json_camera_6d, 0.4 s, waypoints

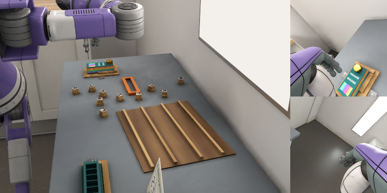R -506 -45 706, 3 90 43, 18 42 -89, 96, tips 15 -12 123, 21 106 124, 4 106 125, -13 107 122. L -212 -200 1351, 3 90 43, -28 42 -86, 60, tips 15 -9 125, 24 -84 125, 6 -84 125, -10 -40 66. Base. Camera 532, -3 -90 -43
{"right": {"position": [-0.506, -0.045, 0.706], "rotation": [0.983, -0.103, 0.155, 0.184, 0.421, -0.888], "gripper": 0.096, "thumb": [0.015, -0.012, 0.123], "index": [0.021, 0.106, 0.124], "middle": [0.004, 0.106, 0.125], "ring": [-0.013, 0.107, 0.122]}, "left": {"position": [-0.212, -0.200, 1.351], "rotation": [0.960, 0.098, -0.264, -0.280, 0.423, -0.862], "gripper": 0.060, "thumb": [0.015, -0.009, 0.125], "index": [0.024, -0.084, 0.125], "middle": [0.006, -0.084, 0.125], "ring": [-0.010, -0.040, 0.066]}, "base": [0.000, 0.000, 0.000]}

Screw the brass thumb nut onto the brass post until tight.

{"right": {"position": [-0.506, -0.045, 0.706], "rotation": [0.983, -0.103, 0.155, 0.184, 0.421, -0.888], "gripper": 0.096, "thumb": [0.015, -0.012, 0.123], "index": [0.021, 0.106, 0.124], "middle": [0.004, 0.106, 0.125], "ring": [-0.013, 0.107, 0.122]}, "left": {"position": [-0.214, -0.201, 1.349], "rotation": [0.966, 0.089, -0.242, -0.257, 0.425, -0.868], "gripper": 0.059, "thumb": [0.015, -0.009, 0.125], "index": [0.024, -0.084, 0.125], "middle": [0.006, -0.085, 0.125], "ring": [-0.010, -0.040, 0.066]}, "base": [0.000, 0.000, 0.000]}
